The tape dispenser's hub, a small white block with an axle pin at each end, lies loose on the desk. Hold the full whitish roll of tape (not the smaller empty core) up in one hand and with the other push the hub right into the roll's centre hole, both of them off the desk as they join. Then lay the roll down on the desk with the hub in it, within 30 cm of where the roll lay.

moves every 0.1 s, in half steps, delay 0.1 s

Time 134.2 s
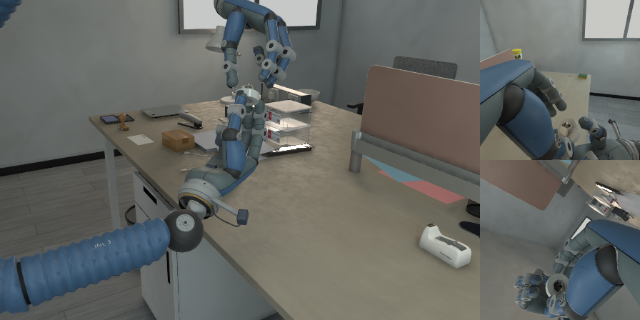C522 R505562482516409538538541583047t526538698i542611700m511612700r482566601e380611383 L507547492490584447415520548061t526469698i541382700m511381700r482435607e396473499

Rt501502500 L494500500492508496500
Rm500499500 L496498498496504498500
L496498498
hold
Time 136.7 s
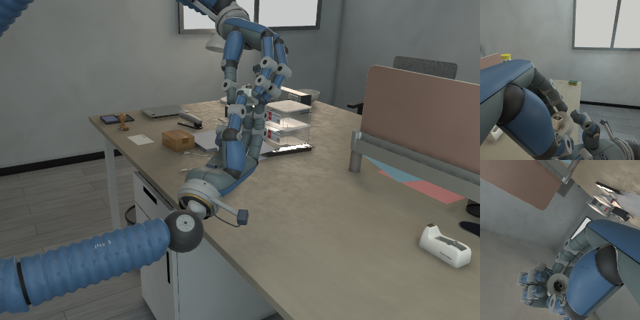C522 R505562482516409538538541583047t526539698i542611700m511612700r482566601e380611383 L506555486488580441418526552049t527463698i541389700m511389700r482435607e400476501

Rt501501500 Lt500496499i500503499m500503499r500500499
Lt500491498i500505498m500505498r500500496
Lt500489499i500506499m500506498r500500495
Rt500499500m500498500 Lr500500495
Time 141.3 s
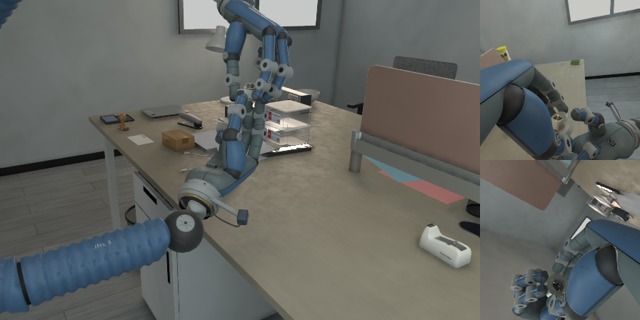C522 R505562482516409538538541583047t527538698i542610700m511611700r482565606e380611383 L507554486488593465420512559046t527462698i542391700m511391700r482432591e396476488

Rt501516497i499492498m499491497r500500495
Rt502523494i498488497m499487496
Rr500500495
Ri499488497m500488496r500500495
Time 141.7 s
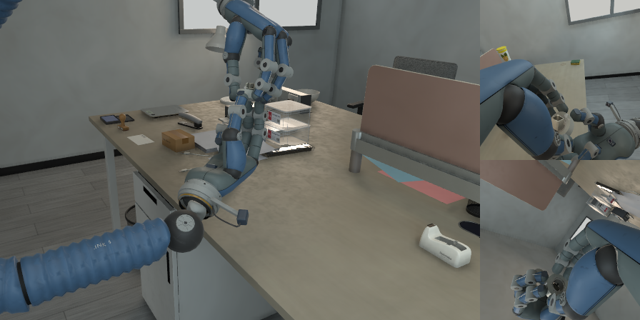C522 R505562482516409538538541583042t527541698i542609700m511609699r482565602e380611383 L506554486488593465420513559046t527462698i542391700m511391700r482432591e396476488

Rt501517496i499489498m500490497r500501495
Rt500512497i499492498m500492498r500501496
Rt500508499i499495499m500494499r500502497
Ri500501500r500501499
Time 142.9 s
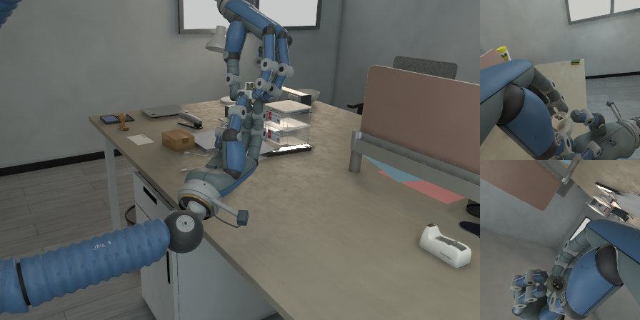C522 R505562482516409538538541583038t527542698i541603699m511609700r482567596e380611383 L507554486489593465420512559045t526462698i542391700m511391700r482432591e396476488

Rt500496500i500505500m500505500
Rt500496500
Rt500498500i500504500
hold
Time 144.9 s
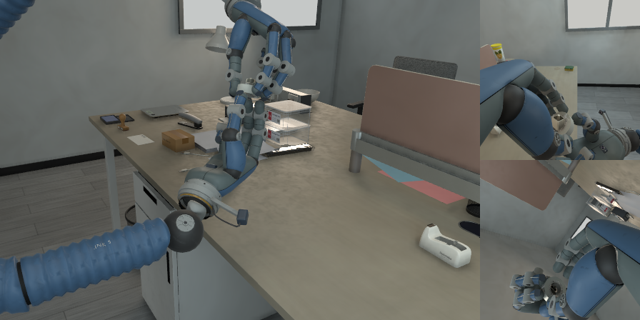C522 R505562482516409538538541583051t526536697i541613699m511614699r482565606e380611383 L507552486480587455420513559045t527463698i542392700m511391700r482432591e401479497

Rt500503500i500497500m500496500
Rt500511500i500489500m500488500
Ri500489500
Rt500501500i500499500m500499500
Rt501507498i500497499m500497498r500500497
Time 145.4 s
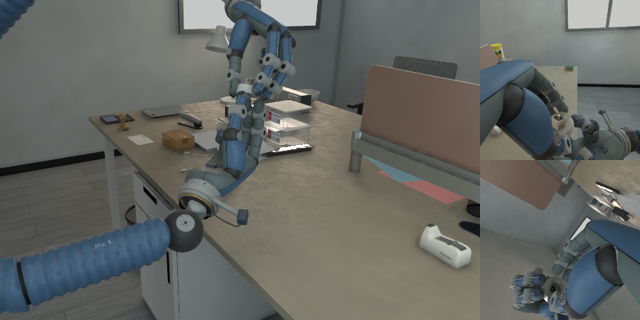C522 R505562482516409538538541583033t527545698i541604700m511604700r482565606e380611383 L507552486480587455420513559045t527463698i542392700m511391700r482432591e401479497

Rt500502500i500498500m500498500r500500501
Rt500501501r500500501
Rt499500502m500502501
Rt500504499i500499499m500498499r500500498
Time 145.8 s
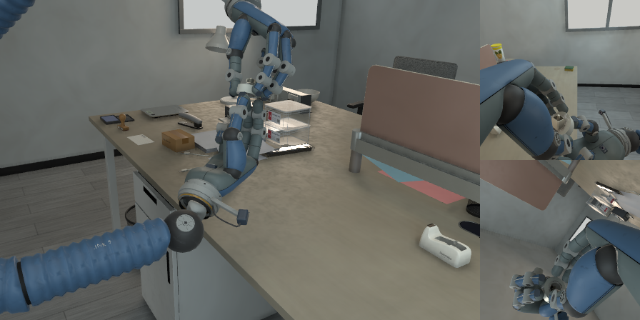C522 R505562482516409538538541583029t527547697i541602699m511603699r482565606e380611384 L507552486480587455420513559045t527463698i542391700m511391700r482432591e401479497

Rt501514496i499493498m499492497r500500495
Rt500499500i500500501m500498500r500500501
hold
hold
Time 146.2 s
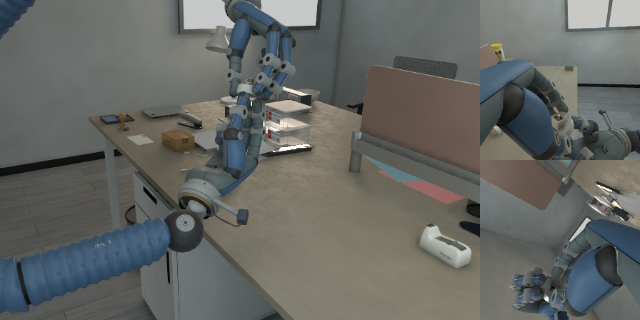C522 R505562482516409538538541583026t527549698i541599699m511603700r482565605e380611383 L507552486480587455420513559045t526462698i542392700m511391700r482432591e401479497

Rm500498500
Rt500501500
hold
hold
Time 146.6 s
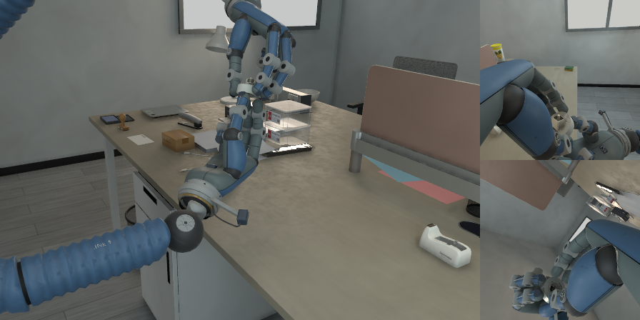C522 R505562482516409538538541583027t526548698i541601700m511602700r482565607e380611384 L507552486480587455420513559045t526462698i542391700m511391700r482432591e401479497

L496496498502498498500
hold
L496498498504498496500
L496498498504500496500
hold
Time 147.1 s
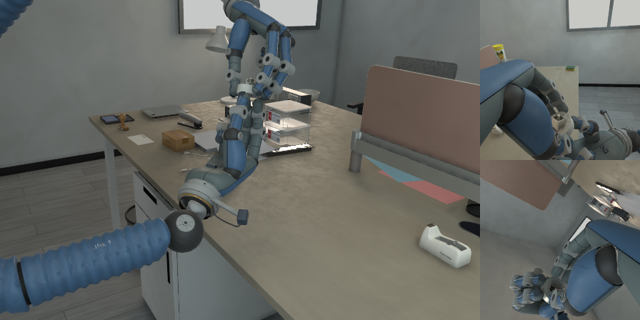C522 R505562482516409538538541583027t526548698i541601700m511602700r482565607e380611383 L507552486482588455420513559045t526462698i542391700m511391700r482432591e401478496

Rm499498499 L496498500502500498500
hold
hold
Rm500497498
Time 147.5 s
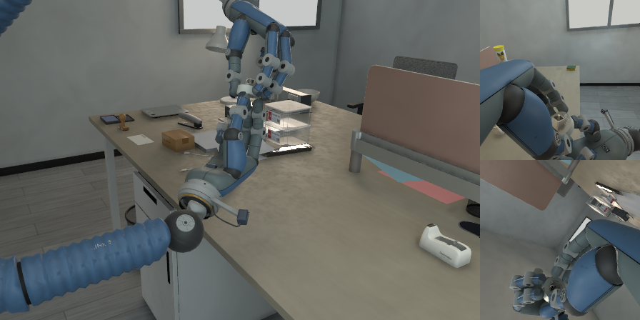C522 R505562483516409538538541583027t527548698i541601700m510602700r482565607e380611384 L507552486483588456420513559045t527462698i542391700m511391700r482432591e400478495

hold
L496496498500500498500
Rm501496499 L496498498498498496500
L494498498498496492500
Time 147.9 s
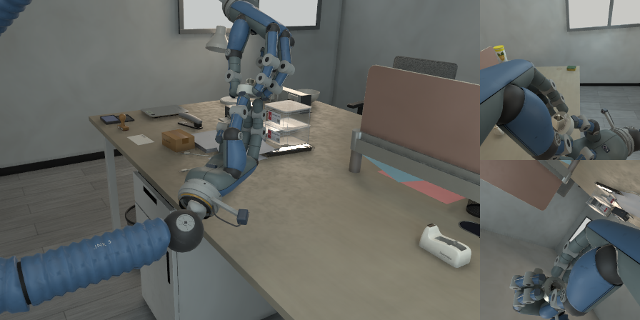C522 R505562483516409538538541583027t527548698i541601700m511602699r482565607e380611384 L507552486483588456420514559045t527462698i542391700m511391700r482432591e400478495

L492498500498496492500
Rm500496499 L492496500498496492500
hold
hold
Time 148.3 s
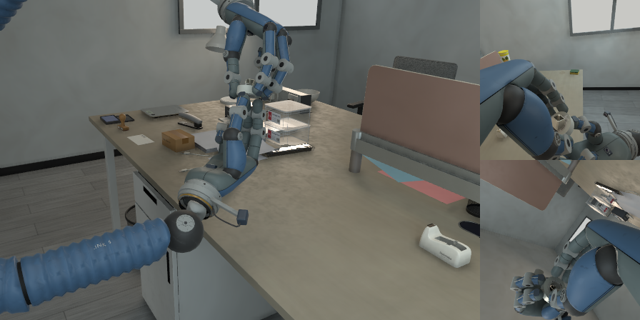C522 R505562482516409538538541583027t527548698i541601700m512602700r482565607e380611384 L507552486488588454420519556045t527462698i542391700m511391700r482432591e398476494

hold
Rm499496498
hold
Ri500497500m500497499
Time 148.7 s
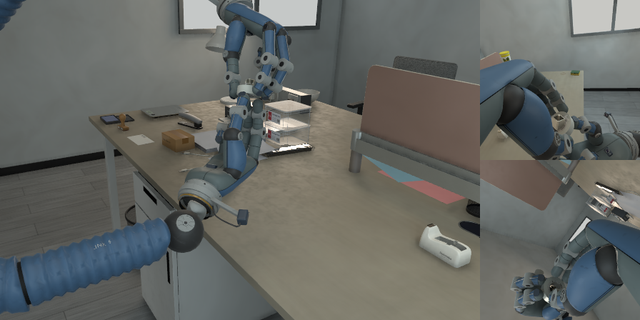C522 R505562483516409538538541583027t526548698i541601700m511602699r482565607e380611384 L507552486489588454419519556045t527462698i542391700m511391700r482432591e397475494

Rt501506499i500496499m500496499r500500498
Rt501513497i499493498m500493498r500500495
Rt502518495i499492497m499491496
Rt501516495i499494498m500491496r500500495
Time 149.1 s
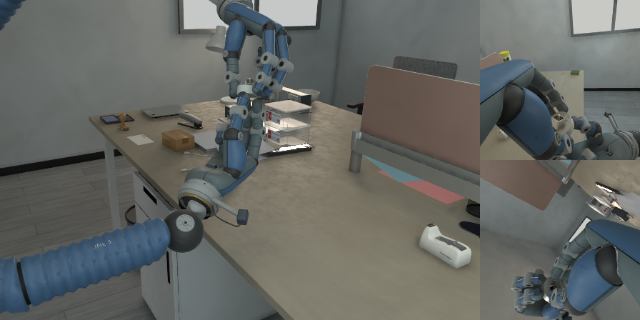C522 R505562482516409538538541583024t526550698i541597699m511603700r482565603e380611383 L507552486489588454419519556045t527462698i542391700m511391700r482432591e397475494

Rt501513496i500496498m500492497r500500495
Rt501509498i500497499m500494498r500501495
Rt501510498m500493498r500501496
Rt501512497i499496499m500492497r500501496
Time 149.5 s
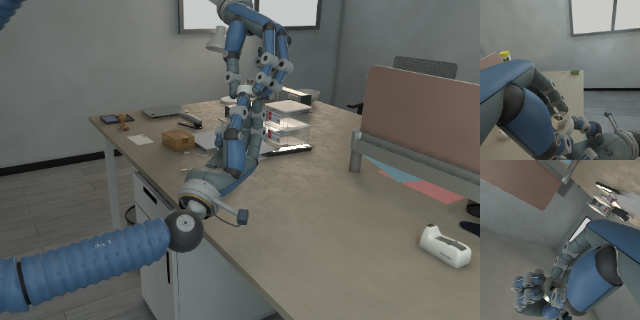C522 R505562482516409538538541583024t526550698i542597699m511603700r482566597e380611383 L507552486489588454419519556045t527462698i542391700m511391700r482432591e397475494

Rt501509497i499497499m500493497r500501496
Rt501509498r500501496
Rt501508498m500494498r500501497
Rt501509498r500502498
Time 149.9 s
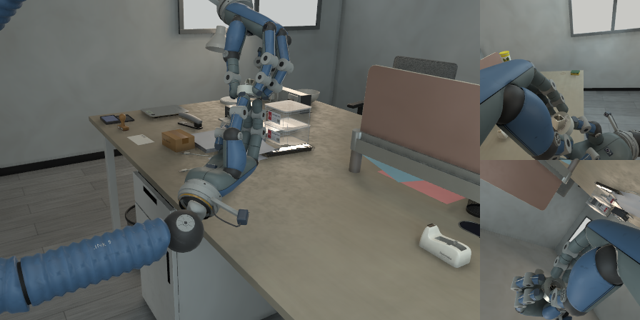C522 R505562482516409538538541583024t526550698i542597699m511603700r482567592e380611383 L507552486489588454419519556045t527462698i542391700m511391700r482432591e397475494

Rm500493498
L496494498
hold
L498494498
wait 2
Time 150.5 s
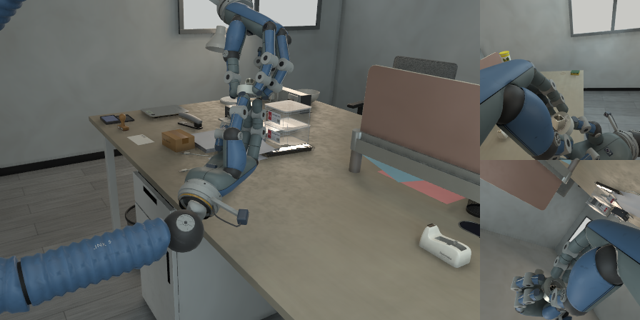C522 R505562482516409538538541583024t526550698i541597699m511603700r482569590e380611383 L507552486488588454420519556045t526462698i542391700m511391700r482432591e397475494

hold
L496496498
Lr500499499
Lt500493499i499503499m500503499r500501503
L496496496t500499499i500497499m500497499r500503510
Lt500504500i500493500m500494500r500501511
Lt500504500i500493500m500494500r500501509
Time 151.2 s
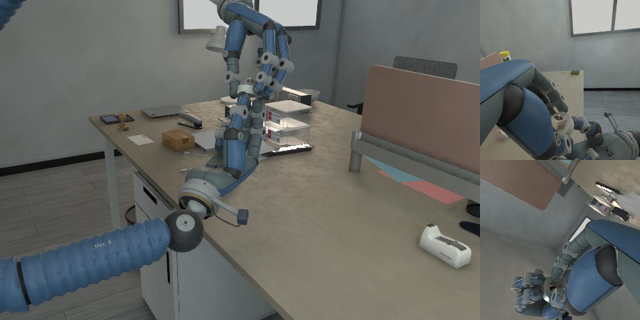C522 R505562482516409538538541583024t526550698i541597699m511603700r482569590e380611383 L507552486489588454419519556047t526463698i542390700m511389700r482433595e397475494

Lt500504500m500496500r500502507
Lt500502500
hold
Rt501507498i500498499m499497498r500500499
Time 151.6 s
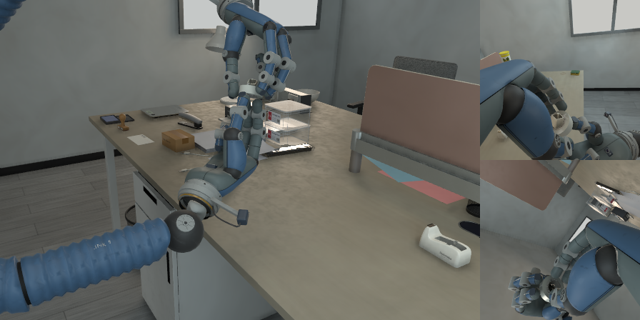C522 R505562482516409538538541583023t526550698i541598699m511601700r482569590e380611383 L507552486489588454419519556057t526467698i542383700m511383699r482436606e397475494

Li500501500
hold
Rt501508498i499496499m500497499 Lm500501500
Rt501509498m500496499
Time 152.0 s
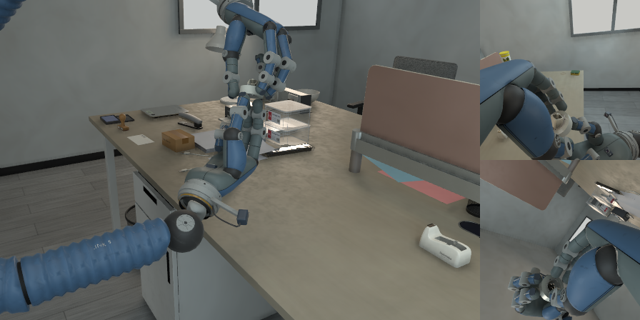C522 R505562482516409538538541583022t527551697i542599699m510600699r482569590e380611384 L507552486489588454419519556058t526467698i542384700m511383699r482436606e397475494

Rt501510498i499495499
hold
Rt501509498
Lm500502500
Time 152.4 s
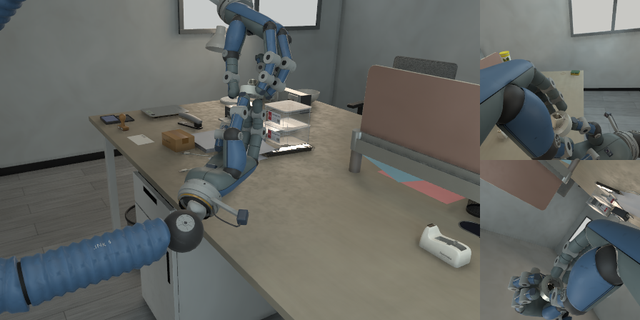C522 R505562482516409538538541583022t527551698i542599699m510600699r482569590e380611384 L507552486489588454419519556058t526467698i542384700m511383700r482436606e397475494

Rt501507498i499496499m500497499
Rt500506498i499497499
Rt500505498m500498499
Ri500497499 Lm501501500
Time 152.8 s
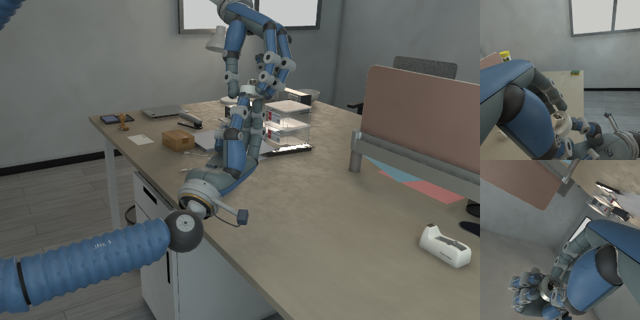C522 R505562482516409538538541583022t527551698i541599699m510600699r482569590e380611384 L507552486489588454419519556057t526467698i542384700m511384700r482436606e397475494

hold
Rt501508498i500496499m500497499
Rt501509498m500496499
hold
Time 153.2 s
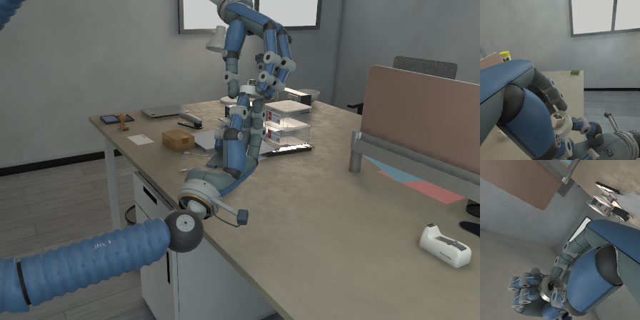C522 R505562482516409538538541583022t526551697i542598699m510600699r482569590e380611384 L507552486489588454419519556057t526467698i542384700m512383700r482436606e397475494

hold
Lm499502499
hold
Rt501507498m500497498 Lt500497500i500503500
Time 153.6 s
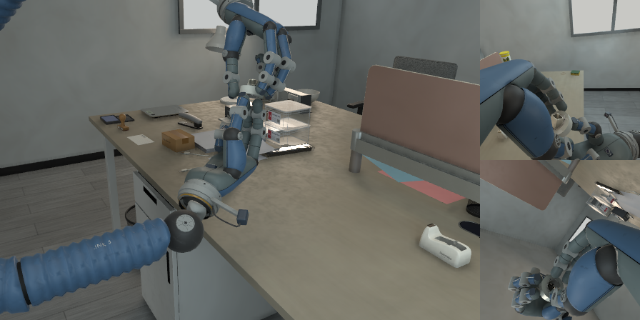C522 R505562482516409538538541583022t526551697i542599699m510600699r482569590e380611384 L507552486489588454419519556057t526467698i542384700m511384700r482436606e397475494

Lt500495500i500506500m500501500
Lt500495500i500506500m501500500
Lt500495500i500501500m501500500
Rt502509498i499495499m500496499 Lt500496500m500500501
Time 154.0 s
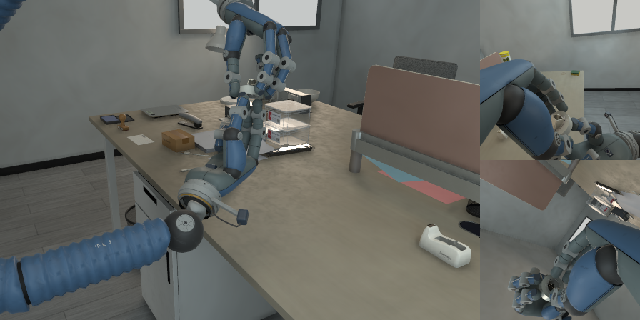C522 R505562482516409538538541583022t526551697i542599699m510600699r482569590e380611384 L507552486489588454419519556050t526462698i542388700m511384699r482436606e397475494

Rt502512497i499494498m500495498 Lt500496500m499500500
Rt501508498i499496499m500496499 Lt500496500
Lt500496500
Lt500499499i499504499m500502499
Lt500496499i499506499m500504499r500499497
Rt501507499 Lt500492498i499507499m500506499r500500495
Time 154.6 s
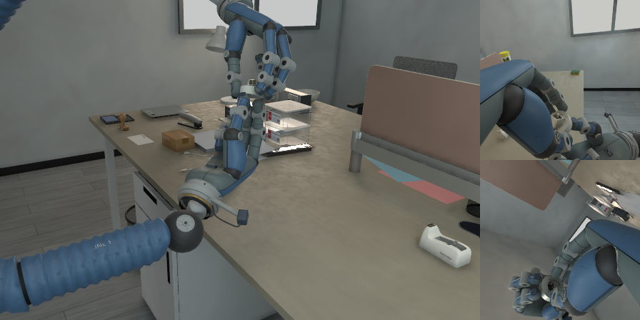C522 R505562482516409538538541583022t526551697i542599700m510600699r482569590e380611383 L507552486489588454419519556047t527458698i542387700m511383700r482436606e397475494

Lr500500495
Rm500497499 Lr500500495
Rt501506498i499497499 Lr500500495
Rt501505498 Lr500499495
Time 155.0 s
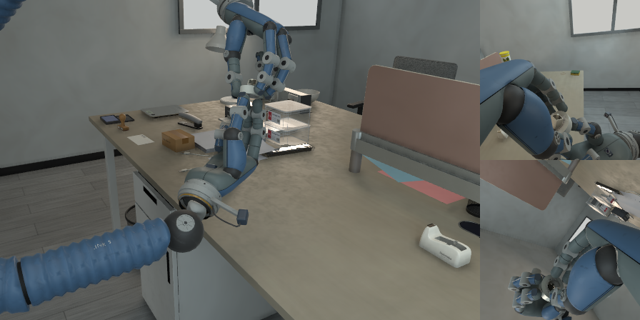C522 R505562482516409538538541583022t526552698i542599700m510600699r482569590e380611384 L507552486489588454419519556045t526458698i542388700m511385699r482435600e397475494

Rt501504499m500498499 Lr500499496
Lr500499496
Ri500497499r500500501 Lr500499496
Rt501502499i500499499m501499499r500498506
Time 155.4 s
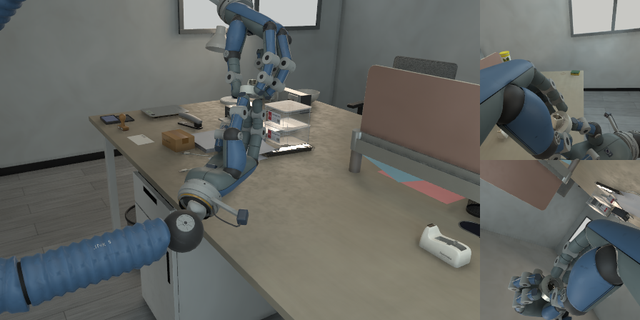C522 R505562482516409538538541583022t526551697i541599700m510600699r482569590e380611384 L507552486489588454419519556045t526458698i542388700m511385699r482434594e397475494

Rt500498500i500502500m501501500r500495511 Lr500498498
Rt500496500i500503500m500502500r500498509
Rt500496501r500499509 Lr500498499
Rt501496501r500500507
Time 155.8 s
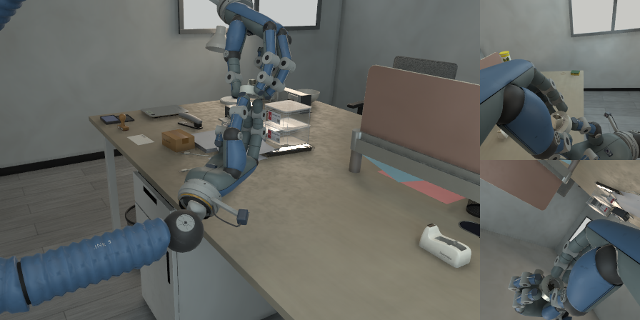C522 R505562482516409538538541583025t526550697i542600699m511602699r482565600e380611384 L507552486489588454419519556045t526458698i542388700m511385700r482432591e397475494

hold
hold
hold
hold
L496496498500500502500
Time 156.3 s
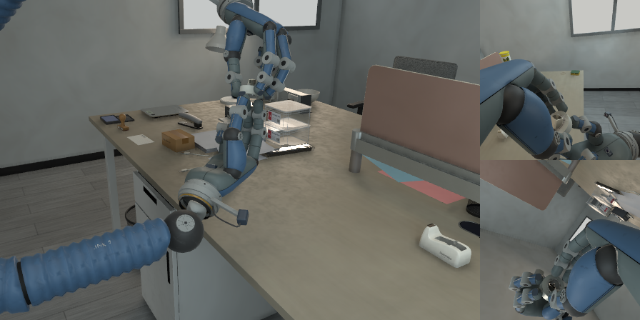C522 R505562482516409538538541583029t527547698i542602699m511602699r482565606e380611384 L507552486488588454419519556045t526458698i542388700m511385699r482431590e397475494

L494496496500502504500
Rt499500500
Rt500501500 L492496498498502504500
L492496498498502504500
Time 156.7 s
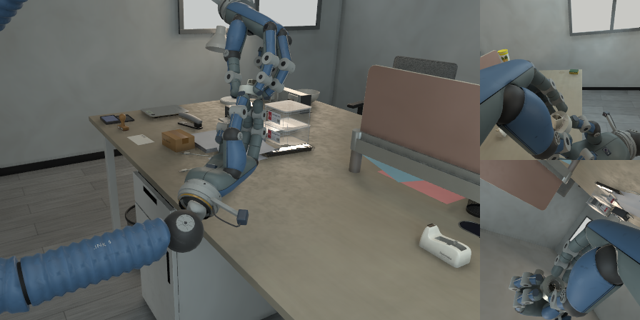C522 R505562482516409538538541583030t526546698i542602699m511602699r482565606e380611384 L506552486486588454419517557045t526458698i542388700m511385699r482431590e398476494

L492496500498502504500
L494496498498502504500
L494498498
hold
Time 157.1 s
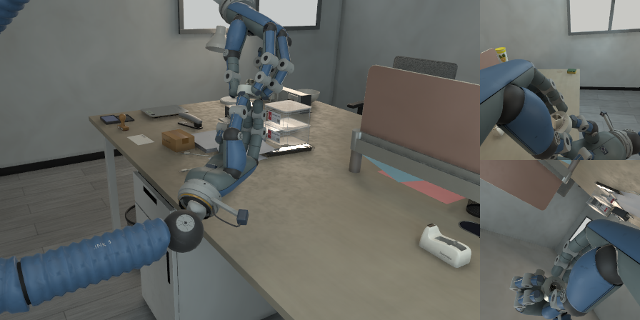C522 R505562482516409538538541583029t526547698i542602699m511603699r482565606e380611384 L505552486484587453420516557045t526458698i542388700m511385699r482431590e399476495

L496498498498500500500
hold
L496496498
hold
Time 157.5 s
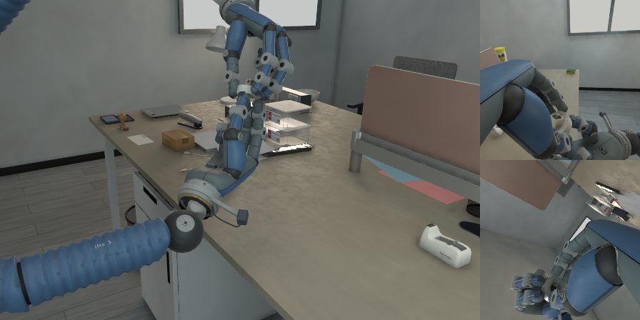C522 R505562482516409538538541583029t526547698i542602699m511603699r482565606e380611384 L505552486483586452420516557045t526458698i542388700m511385699r482431590e399477496

Rt500501500
hold
hold
hold
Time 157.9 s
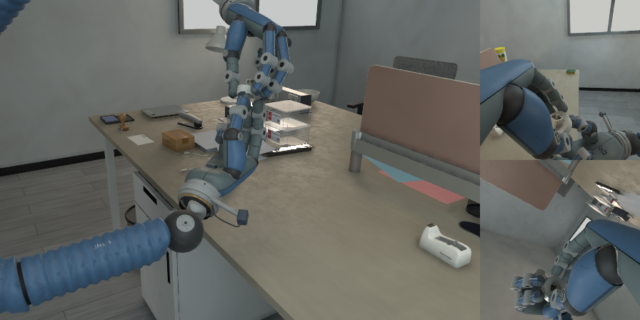C522 R505562482516409538538541583028t526548698i542602699m511603699r482565606e380611384 L505552486483586452420516557045t526458698i542389700m511385699r482431590e399477496

hold
hold
hold
hold
